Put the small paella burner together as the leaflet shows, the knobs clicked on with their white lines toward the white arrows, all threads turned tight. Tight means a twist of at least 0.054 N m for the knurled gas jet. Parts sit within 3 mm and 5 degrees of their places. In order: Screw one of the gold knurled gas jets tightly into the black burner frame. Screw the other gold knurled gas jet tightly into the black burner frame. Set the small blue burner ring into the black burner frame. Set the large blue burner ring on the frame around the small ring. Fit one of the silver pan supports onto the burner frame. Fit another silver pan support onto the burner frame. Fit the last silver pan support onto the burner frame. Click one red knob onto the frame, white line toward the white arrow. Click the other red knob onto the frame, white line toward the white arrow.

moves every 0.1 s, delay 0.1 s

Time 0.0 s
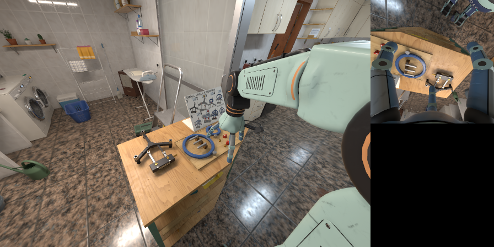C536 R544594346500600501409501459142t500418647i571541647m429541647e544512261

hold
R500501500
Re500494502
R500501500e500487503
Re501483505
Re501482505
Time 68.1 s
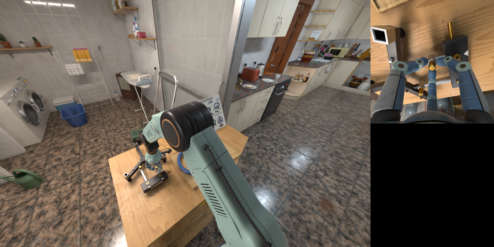C536 R457664364500600500480500402021t500482647i516510646m484509647e501547313

R500500500500502500500t500505500i497498500m504498500
R500500500500505500500
R500500500500509500500t500505500i497498500m504497500
R500500500500516500500t500501500i496498500m504497500
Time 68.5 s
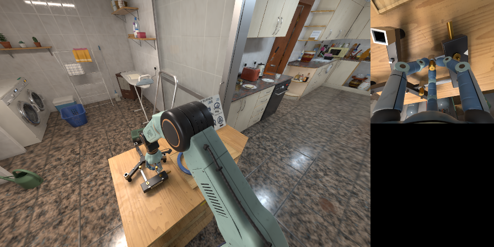C536 R457664364500600500477500403015t500485647i514509646m487508647e501547313

R500500500500530500500m505497500
R500500500500543499500i496498500m500500499
R500500500500550499500t500506497i496497497m505496496
R500500500500551500500t500511495i491494494m511492493
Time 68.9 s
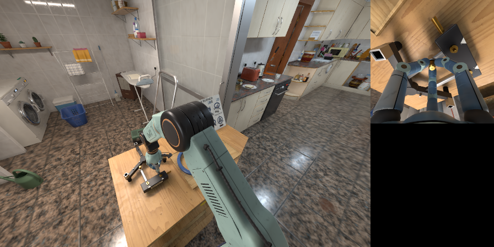C536 R457664364500600500431500427012t500485647i512507647m489508647e501547313

R500500500500550500500t500514493i487492491m515489490
R500500500500551499500i487493492
R500500500500551499500
R501500500500550500500t500512494m513488491
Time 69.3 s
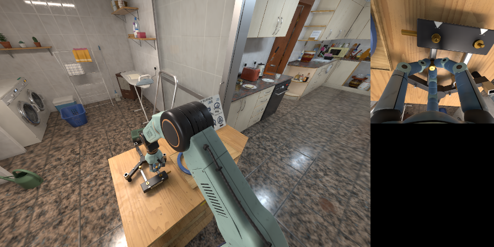C536 R457664364500600500400500496009t500487646i511506646m490508646e501547313

R501499500500550500500
R500499499500550500500
R500500500500551499500
R500500500500551499500m512487492
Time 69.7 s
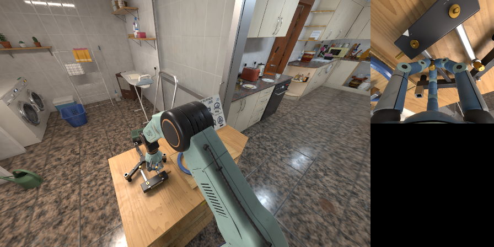C536 R457664364500600500419500558009t500487646i511506646m490508646e502547313

R500499499500551500500
R500499499500551500500
R500500500500551500500
R500500500500550500500
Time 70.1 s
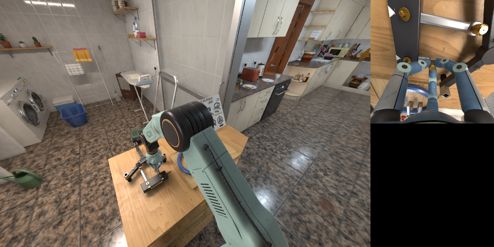C536 R457664364500600500482500598009t500487646i510507646m490507647e501547313

R500499499500550500500m513487491
R500499499500548500500
R500500499500538500500
R500499499500526500500
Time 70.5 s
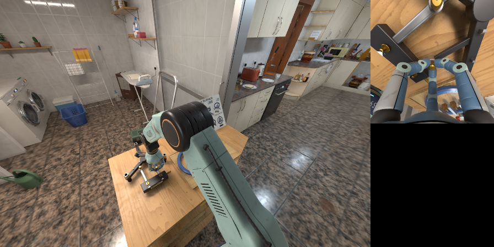C536 R457664364500600500559500580009t500487646i510506645m490507647e501547313

R500499500500521500500m512486490
R500500500500520500500
R499500500500520500500
R499499500500520500500i486495493m511485491
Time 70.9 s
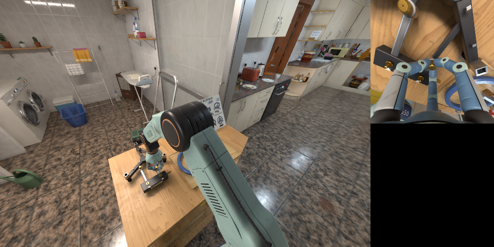C536 R457664365500600500580500560009t500487647i511505646m490507646e501547313

R499500500500520500500
R499500500500519500500
R500500500500514500500i484497492m513488491
R500500500500509500500
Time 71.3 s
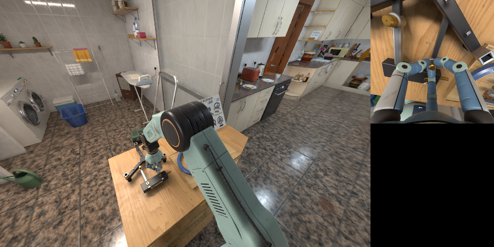C536 R457664364500600500594500534009t500487646i513504646m489505646e501547314

R500500500500507499500
R500500500500507499500
R500500501500507500500
R500500501500507500500
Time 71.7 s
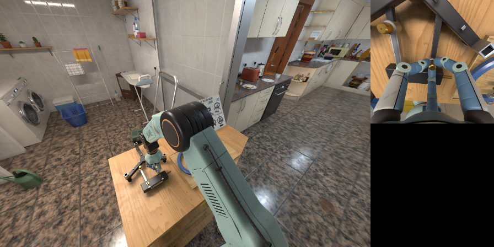C536 R457664364500600500598500522009t500488646i513504646m489505646e501547313

R500500500500507500500i483499492
R500500500500506500500
R500500500500506500500
R500500500500499500500
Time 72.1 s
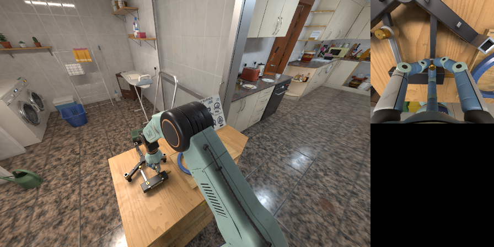C536 R457664364500600500599500511009t500488646i512504646m489506647e501547313

hold
Ri483500492
hold
hold
R500488500t500507496i490498495m509491494
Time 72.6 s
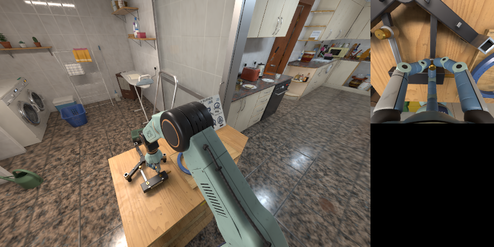C536 R457664364500600500599500514009t500488646i512504646m489506647e501547313

R503476502t500502499i497500499m502498499
R517470511t500499500i501500500m499501500
R533475521t500493501i507502501m494506501
R543487529t500481501i518510502m483511501
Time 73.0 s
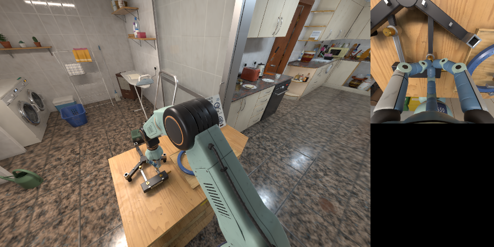C536 R460656367500600500599500513004t500489645i509505645m491503646e505543312

R546495533t500476500i525516501m475515500
R549499534t500466500i531520501m469519500
R549500533t500462500i534520500m467520500
R549500533t500463500i533519499m467520499
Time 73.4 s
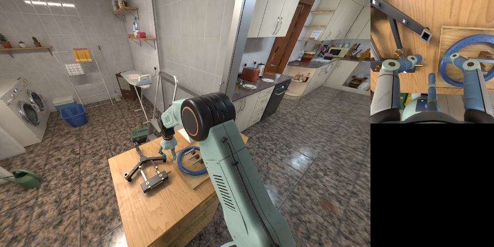C536 R482653382500600499599500513073t500456647i539522647m462522647e517542319

R549500534i522513499m478513499
R548500534t500488499
R549501534t500495499
R549501534501500500500
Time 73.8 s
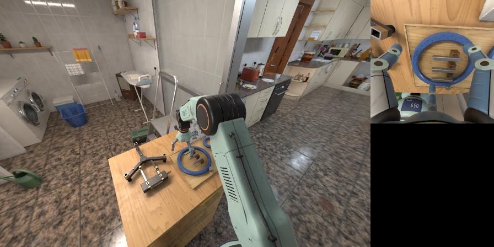C536 R501653395500600499599500513133t500426647i565538647m435537647e524545324

R549501533t500499500
R549500534
R549500534
R549501534
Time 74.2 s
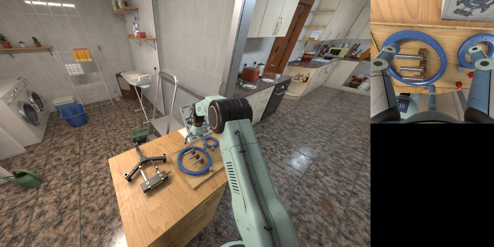C536 R525653412500600500599500513136t500424646i566538647m435538647e536554335

R548503533
R545512531
R538522526
R523527516
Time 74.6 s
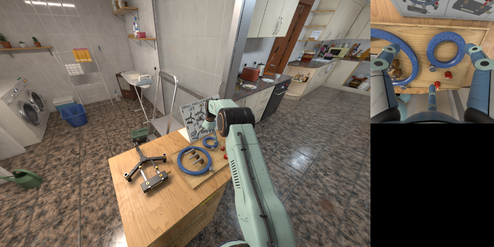C536 R543655424500600500599500513136t500424646i566538647m435538647e544565341

R508524506
R501514501501500500500
R500505500
hold
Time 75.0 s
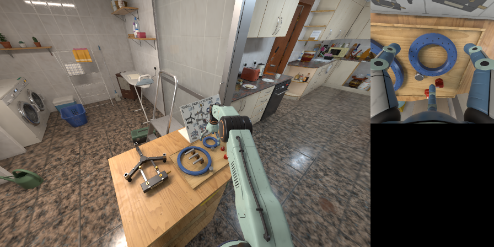C536 R550664428500600500599500513136t500424646i566538647m435538647e547575345

hold
R500506500
R501512500
R502515500
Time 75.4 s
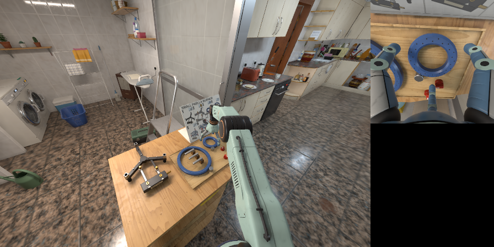C536 R550666428500600500599500513136t500424646i566538647m435538647e547575346

R501514500
R500511500
R500508500
R500505500
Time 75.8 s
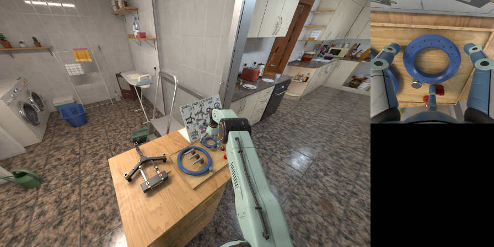C536 R550671428500600500599500513136t500424646i566538647m435538647e547578346

hold
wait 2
Rt500506500i496498500m504498500
hold
Ri496498500m504498500
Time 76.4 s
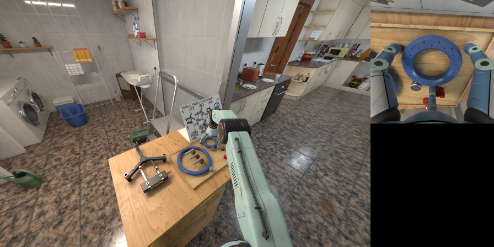C536 R550673428500600500599500513133t500425647i565538647m436537647e547579347

Rt500502500i496498500m504498500
Ri496498500m504498500
Rt500502500i496498500m504498500
Rt500503500i496498500m504497500
Rt500504500i496497500m500499500
Rt500501501i497498501m503498501
Rt500507501i490494501m511494501
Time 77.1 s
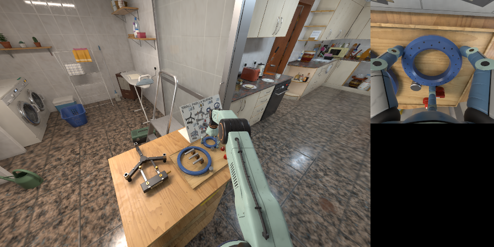C536 R550673428500600500599500513117t500432647i557533647m443533647e547579347

Rt500513501i483490501m519489501
Rt500515501i481489501m520489501
hold
Rt500513501
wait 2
R500490500
R500479500
R499465500
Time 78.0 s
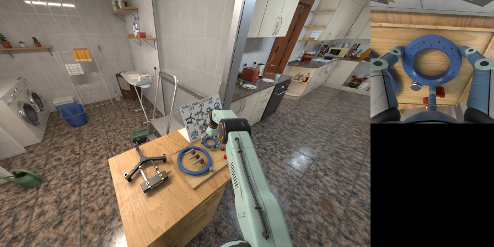C536 R550670428500600500599500513115t500433647i557533647m444533647e547577346

R495456498
R482458493
R467468487
R457481483
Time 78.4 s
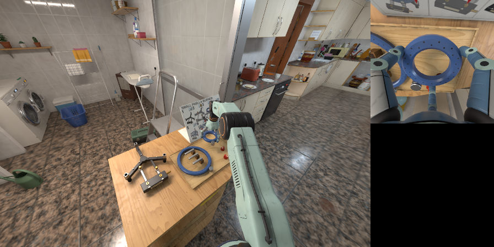C536 R545654426500600501599500513115t500433647i557533647m444533647e543565341

R452491482
R450497481499501500500
R449499481
R450499481
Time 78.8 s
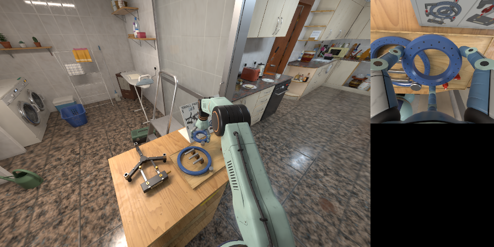C536 R524650418500600500599500512115t500433647i557533647m444533647e533558336

R450499481
R450499481
R450499481
R450499481
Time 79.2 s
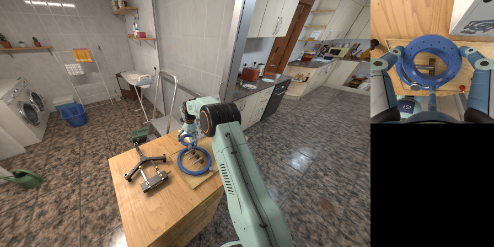C536 R504650411500600500599500512115t500433647i557533647m444533647e525555332

R450499481
R450499481500501500500
R450499481
R450499481
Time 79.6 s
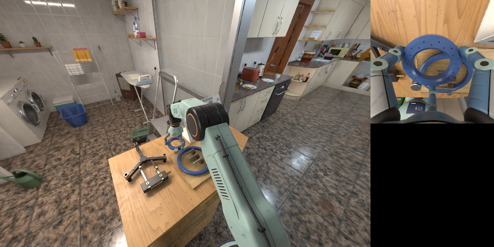C536 R483650402500600500599500512115t500433647i557533647m444533647e515555328

R450499481
R450499481
R450499481
R449500481
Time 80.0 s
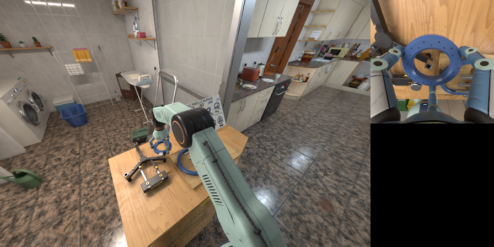C536 R460650394500600500599500511115t500433647i557533647m444533647e504558325

R450500482
R454504483i480491501m518489500
R460508485
R473512490
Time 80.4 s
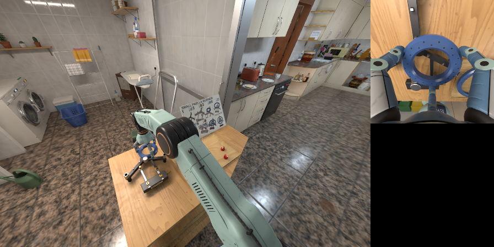C536 R439651386501600500599499511115t500433647i556533647m444533647e493565322

R487514495
R496509498
hold
Ri482490501m520490501
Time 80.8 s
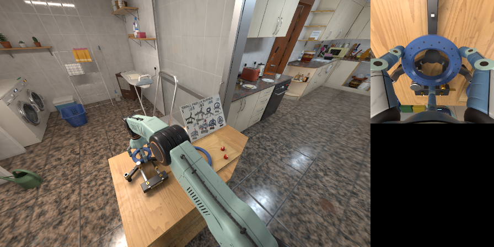C536 R431656383500600500599500511115t500433647i556533647m443532647e489571321

hold
hold
R501500501
R501502501
R501503500
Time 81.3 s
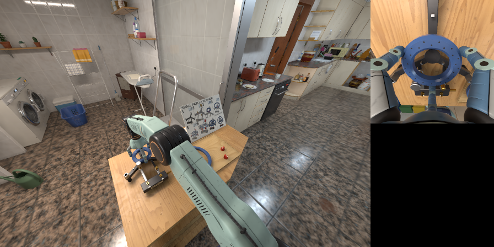C536 R431656383500600500599500511115t500433647i556533647m444532647e489571321

R501502500
R501502500
R500504500
R500505500
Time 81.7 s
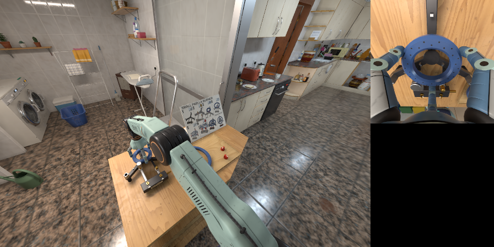C536 R432658383500600500599500511115t500433647i556533647m444533647e489572322

R500504500
R500504500
R500504500
R500504500
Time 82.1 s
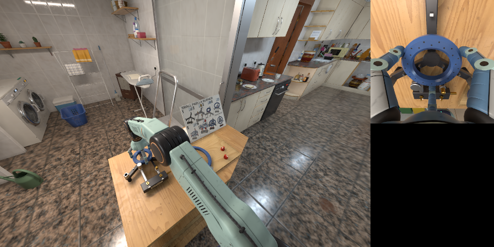C536 R432661383500600500599500511115t500433647i556533647m444533647e488573322

R501504500
R500505500
R500505500
R500504500
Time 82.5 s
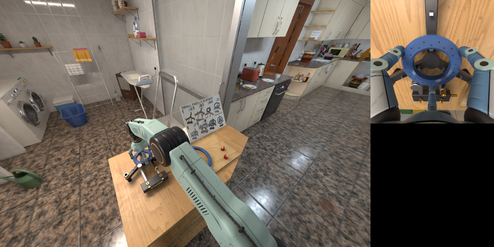C536 R432663383500600500599500511115t500433647i556533647m444532647e488574322

R500503499
hold
R500499500
hold
